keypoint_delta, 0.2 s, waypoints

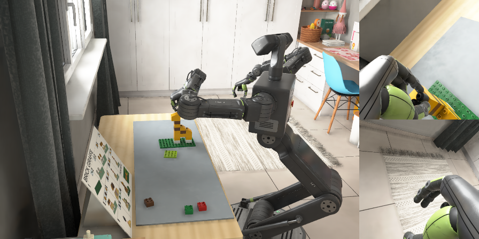R 416 821 2267, -1 100 -2, -80 1 60, 50, tips 15 14 124, 24 79 125, 6 79 126, -10 40 66, -21 39 60. L 4 707 1735, 3 100 8, 99 -2 -17, 7, tips 15 -32 123, 16 -62 124, 7 -45 63, -10 -42 55, -22 -42 51. Base. Camera 911, 1 40 92, 100 -1 0

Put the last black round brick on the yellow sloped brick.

R500500500497500503504500497t500500500i500500500m500500500r500500500l500500500 L499484501506499498494499500t500507501i500494501m500500502r500501502l501500501 B500500500
